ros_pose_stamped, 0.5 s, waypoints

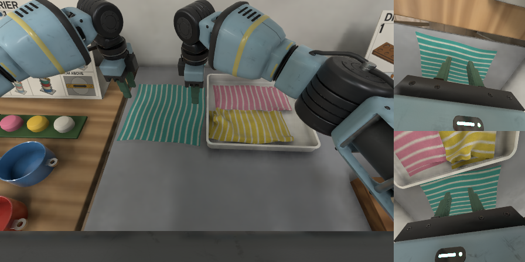R 607 4 89, -1 0 -100, -100 8 1, 40. L 626 210 94, 1 0 -100, 100 -8 1, 37. Base. Head 0 55. Camera 191 1 486, 57 0 -82, 0 -100 0
right_pose: {position: {x: 0.6071, y: 0.0038, z: 0.0894}, orientation: {x: 0.680, y: -0.734, z: -0.003, w: 0.004}}
right_gripper: {position: 0.0397}
left_pose: {position: {x: 0.6264, y: 0.2102, z: 0.0939}, orientation: {x: 0.736, y: 0.677, z: 0.005, w: 0.004}}
left_gripper: {position: 0.0373}
base: {forward: 0.0000, left: 0.0000, turn_left: 0.000}
head: {pan: 0.000, tilt: 0.960}

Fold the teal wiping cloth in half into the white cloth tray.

right_pose: {position: {x: 0.6093, y: 0.0041, z: 0.0134}, orientation: {x: 0.686, y: -0.728, z: -0.001, w: 0.002}}
left_pose: {position: {x: 0.6237, y: 0.2094, z: 0.0177}, orientation: {x: 0.731, y: 0.682, z: 0.006, w: 0.003}}
base: {forward: 0.0000, left: 0.0001, turn_left: 0.000}
